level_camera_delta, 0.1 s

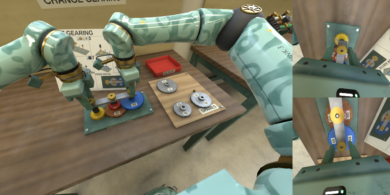R -66 306 308, 0 100 0, -45 1 89, 43. L -216 310 250, 0 100 0, -25 0 97, 43. Base. Camera 412, 0 75 66, 100 0 0

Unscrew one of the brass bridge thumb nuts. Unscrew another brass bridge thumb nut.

R500500500500562500500 L500500501500563500500 B500500500
